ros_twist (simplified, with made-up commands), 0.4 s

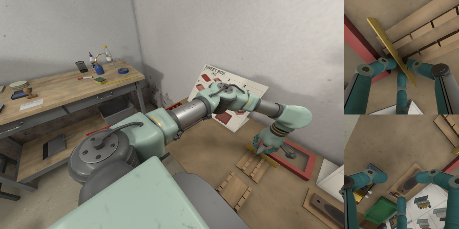R 461 -204 1039, 0 0 -100, 98 17 0, 53, tips 0 -35 136, 30 18 136, -30 17 136. L 602 29 883, 0 0 -100, -100 0 0, 22, tips 0 19 146, 17 -9 147, -17 -9 147. Base. Head 52 43. Camera 78 64 1410, 45 57 -69, 79 -62 0

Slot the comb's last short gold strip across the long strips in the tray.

right_twist: {linear: {x: 0.000, y: 0.000, z: 0.000}, angular: {x: 0.00, y: 0.00, z: 0.00}}
right_gripper: {position: 0.053}
right_thumb: {thumb_x: 0.000, thumb_y: 0.000, thumb_z: 0.000}
right_index: {index_x: 0.000, index_y: 0.000, index_z: 0.000}
right_middle: {middle_x: 0.000, middle_y: 0.000, middle_z: 0.000}
left_twist: {linear: {x: 0.000, y: 0.001, z: 0.001}, angular: {x: 0.00, y: 0.00, z: 0.00}}
left_gripper: {position: 0.016}
left_thumb: {thumb_x: 0.000, thumb_y: -0.010, thumb_z: 0.000}
left_index: {index_x: -0.011, index_y: 0.007, index_z: 0.000}
left_middle: {middle_x: 0.013, middle_y: 0.007, middle_z: 0.000}
cmd_vel: {linear: {x: 0.000, y: 0.000}, angular: {z: 0.000}}
head: {pan: 0.00, tilt: 0.00}
